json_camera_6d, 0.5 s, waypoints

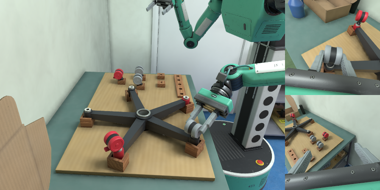R 79 -501 1325, -62 70 -35, -74 -38 55, 110. L 168 96 700, -63 74 -23, -67 -37 65, 41. Base. Camera 537, 1 -88 -48
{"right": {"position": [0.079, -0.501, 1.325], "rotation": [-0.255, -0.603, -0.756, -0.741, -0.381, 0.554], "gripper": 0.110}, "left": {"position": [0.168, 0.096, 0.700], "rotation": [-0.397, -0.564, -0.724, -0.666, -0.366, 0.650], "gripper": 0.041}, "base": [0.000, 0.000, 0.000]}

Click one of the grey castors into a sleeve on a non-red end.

{"right": {"position": [0.078, -0.500, 1.324], "rotation": [-0.256, -0.603, -0.756, -0.741, -0.380, 0.554], "gripper": 0.110}, "left": {"position": [0.167, 0.099, 0.702], "rotation": [-0.406, -0.556, -0.725, -0.666, -0.363, 0.651], "gripper": 0.054}, "base": [0.000, 0.000, 0.000]}
